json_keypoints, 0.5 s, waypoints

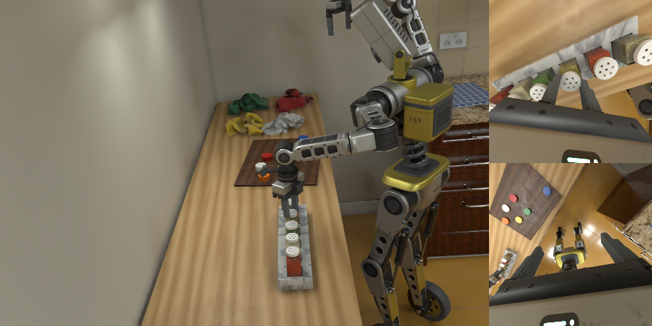R 391 -104 519, 0 0 -100, 0 -100 0, 110. L 67 616 124, 0 0 -100, 11 -99 0, 37. Base. Camera -858 1551 974, 69 -57 -45, -68 -72 -13
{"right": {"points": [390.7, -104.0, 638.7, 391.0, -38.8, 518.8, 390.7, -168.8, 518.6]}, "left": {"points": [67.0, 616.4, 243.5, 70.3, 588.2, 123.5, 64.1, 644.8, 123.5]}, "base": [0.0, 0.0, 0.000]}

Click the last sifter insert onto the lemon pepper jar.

{"right": {"points": [390.7, -103.8, 638.6, 391.0, -38.7, 518.7, 390.7, -168.7, 518.6]}, "left": {"points": [67.0, 616.3, 230.2, 69.8, 593.0, 110.2, 64.6, 639.8, 110.2]}}
